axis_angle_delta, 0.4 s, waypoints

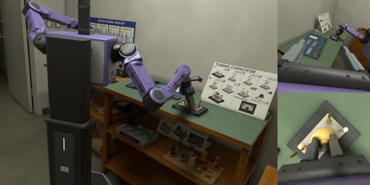R 257 -618 49, 16 -37 -91, -90 -43 1, 31. L 531 133 394, -3 -98 -19, -100 3 0, 94. Base. Camera -1029 -519 511, 93 17 -32, 21 -97 9

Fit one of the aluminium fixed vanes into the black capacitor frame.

right position: 0.2 0.2 6.7
left position: 0.0 0.0 0.0
base: 0.0 0.0 0.0
